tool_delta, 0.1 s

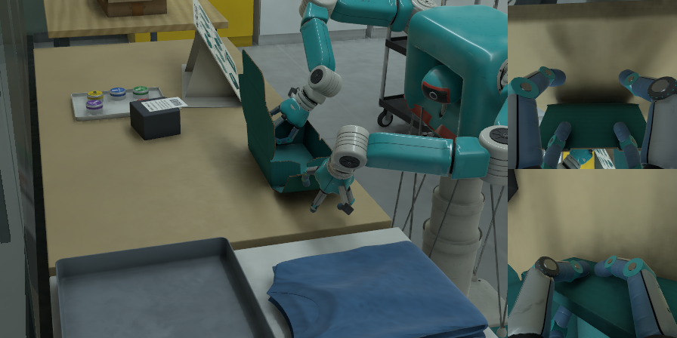R 66 794 1784, -64 77 7, 61 56 -56, 15, tips 0 -13 120, 12 0 119, 0 16 118, -16 0 119. L 178 774 1417, -16 81 56, -54 40 -74, 76, tips 0 45 123, 45 0 123, 0 -45 123, -45 0 123. Base. Camera 1629, 1 45 89, 100 -2 0

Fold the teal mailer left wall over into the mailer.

R503505508501500501485t500502499i495500498m500498499r504500499 L477478504503497500503t500500500i500500500m500498500r500500500
